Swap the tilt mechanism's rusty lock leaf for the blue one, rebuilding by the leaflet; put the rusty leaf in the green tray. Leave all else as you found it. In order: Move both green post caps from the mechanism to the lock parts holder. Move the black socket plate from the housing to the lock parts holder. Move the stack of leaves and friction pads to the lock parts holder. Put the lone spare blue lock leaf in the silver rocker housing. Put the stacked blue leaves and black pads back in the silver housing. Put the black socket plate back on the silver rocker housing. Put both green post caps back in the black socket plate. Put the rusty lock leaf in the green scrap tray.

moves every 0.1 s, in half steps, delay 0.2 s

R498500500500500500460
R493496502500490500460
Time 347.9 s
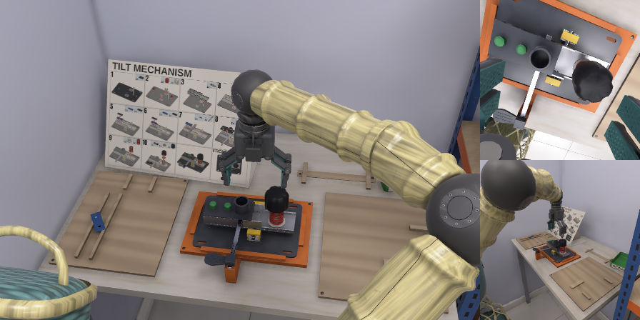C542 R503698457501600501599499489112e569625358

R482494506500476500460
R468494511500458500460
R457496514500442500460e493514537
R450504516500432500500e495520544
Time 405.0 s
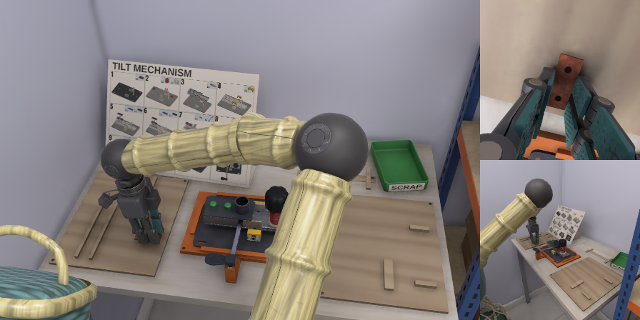C542 R438735453512599498518500598023e531634404

R552396523499488496500e537480460
R579402536499488496500e548488458
R597414547499488496500e555498460
R609428552501486494500e556506465
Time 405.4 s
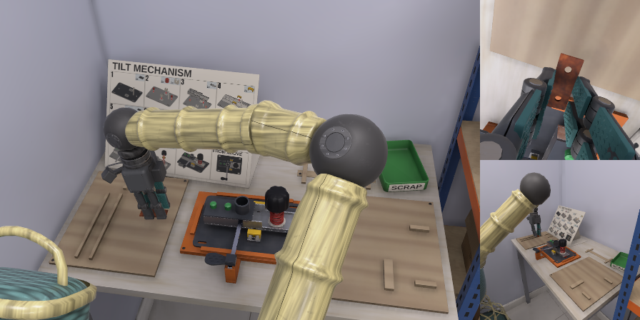C542 R446714457514599499512499599023e536630397

R616442554501486494500e555510469
R620454557501488494500e552514474
R626462558501488494500e549518477
R627468559501486494500e546522481
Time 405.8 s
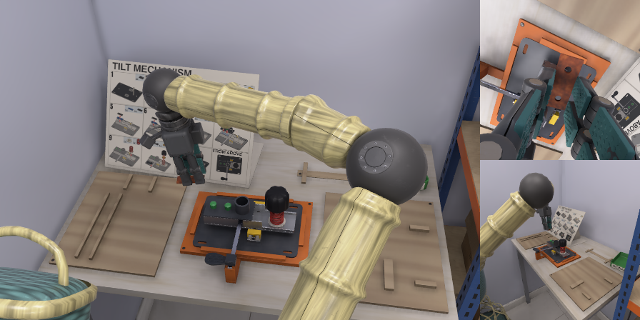C542 R470700468516599500502499600023e549631390

R626474558501486494500e541522486
R625480560501488494500e536524488
R629486561502488492500e533524492
R631488562502486492500e528526495
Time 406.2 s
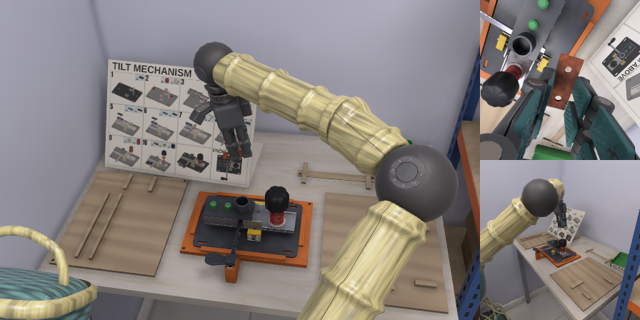C542 R497693481519598502493499600023e559635385

R629492561501486494500e525526498
R629496561501486494500e522526501
R629502561501488494500e519526505
R629506561504488493500e514528510
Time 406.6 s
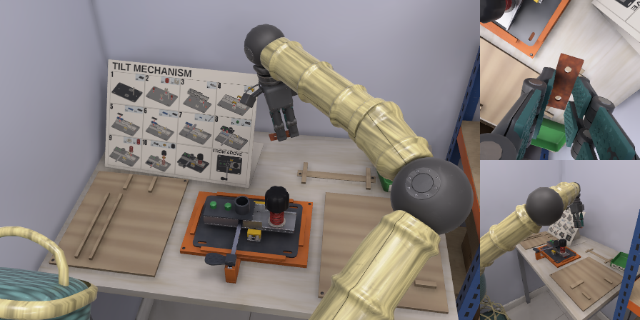C542 R525691494522598504483500599023e566641384

R627512561504486493500e511530513
R627516561504486493500e510532519
R620526557501488494500e507534522
R607536552501490494500e504534524
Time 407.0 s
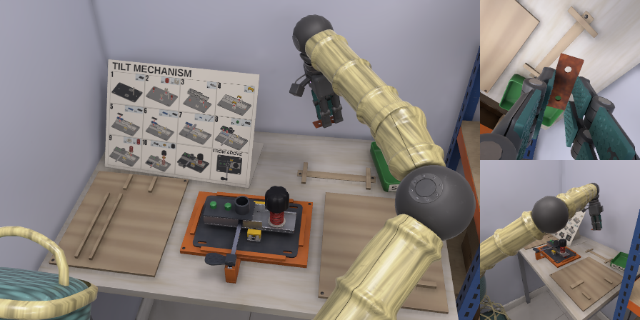C542 R553692507524597507474500596023e569647386

R575540537503492495500e506530516
R542536521503494495500
R516520508
R501506502500498498500
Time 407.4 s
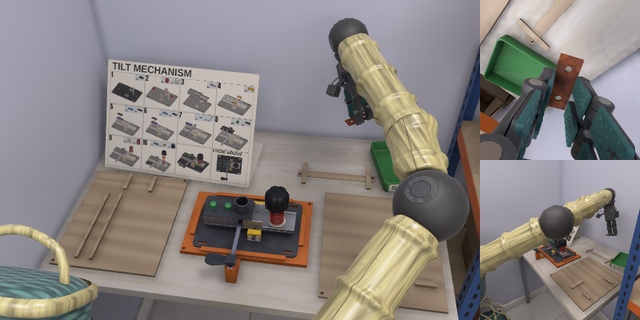C542 R572700516526596509467500595023e570655391

hold
hold
R526510488499508504500
R556522475500516508500
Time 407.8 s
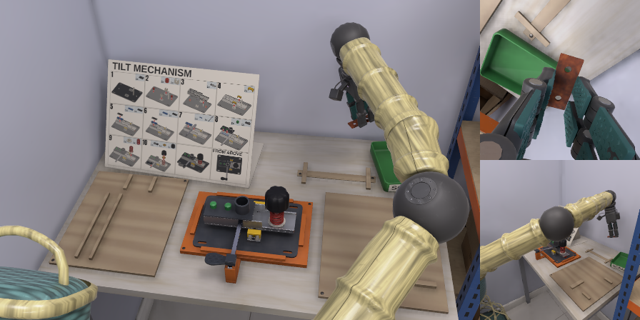C542 R574701517527596510466500594022e571656392

R586542462499524514500e546536472
R598558455498530516500
R593574457498530516500
R580574462497528514500
